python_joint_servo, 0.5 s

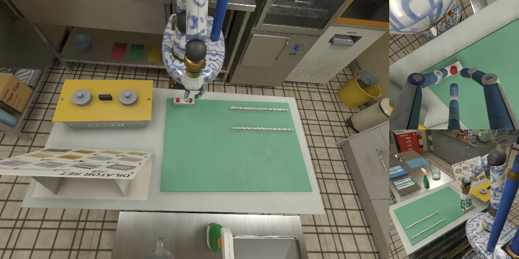R joints -11 6 -5 141 1 33 -27, 337 30 72, 1 0 -100, 85 53 1, 30, tips 0 -23 147, 20 11 147, -20 11 147. Torso joints 583. Base. Camera 811 1 732, -42 7 -91, -2 100 8
arm.servo_j([-0.184, 0.102, -0.081, 2.461, 0.016, 0.573, -0.466])
arm.gripper.move(0.030)
arm.move_thumb(0.000, -0.023, 0.147)
arm.move_index(0.020, 0.011, 0.147)
arm.move_middle(-0.020, 0.011, 0.147)
torso.move(0.583)
base.move(0.000, 0.000, 0.000)

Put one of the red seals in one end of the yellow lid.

arm.servo_j([-0.172, 0.193, -0.076, 2.480, 0.038, 0.470, -0.492])
arm.move_index(0.020, 0.012, 0.147)
